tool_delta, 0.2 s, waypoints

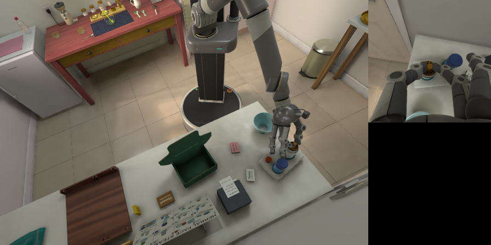R 364 794 357, 28 72 -64, -88 -7 -47, 7, tips 0 -16 175, 30 94 176, 0 15 178, -30 94 176. Base. Camera 951, -13 84 53, 99 15 0

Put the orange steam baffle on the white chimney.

R495499506500500500493t500511495i500501500m500481492r500501500 B499500500
